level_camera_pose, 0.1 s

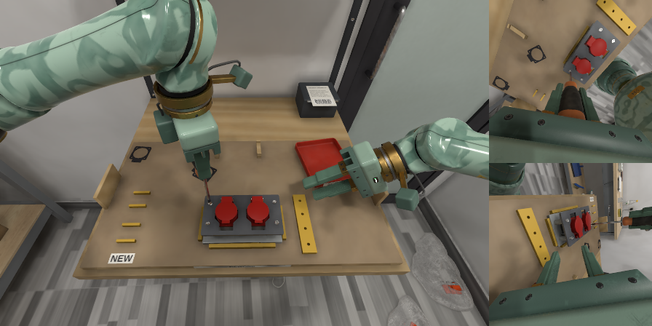R 141 378 251, -82 57 -1, -57 -82 -1, 42. L -74 294 245, -1 100 0, 39 0 -92, 29. Base. Head 0 50. Camera 500, 0 77 64, 100 0 0
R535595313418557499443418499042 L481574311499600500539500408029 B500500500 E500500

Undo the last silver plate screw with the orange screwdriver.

L481575311499600500530500405000
